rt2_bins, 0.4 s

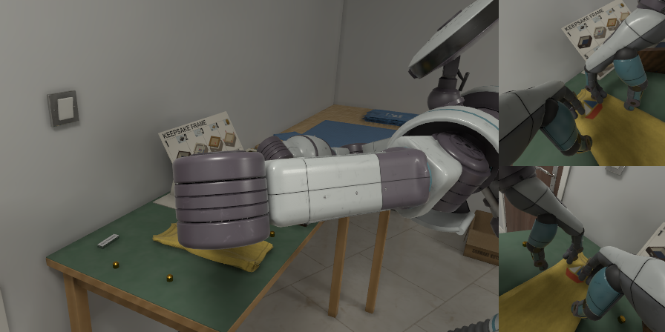R 651 186 60, 1 15 -99, 87 48 8, 50, tips 21 23 154, 30 93 155, 6 93 155. L 645 284 62, 9 -13 -99, -98 16 -11, 50, tips 21 -23 153, 30 -93 154, 6 -93 154. Base. Camera -73 1013 637, 58 -74 -34, -78 -62 3

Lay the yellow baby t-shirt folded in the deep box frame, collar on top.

0 130 128 126 129 128 126 147 128 128 128 128 128 128 128 128 128 127 127 127 127 128 130 148 128 128 128 128 128 128 128 128 128 128 128 128
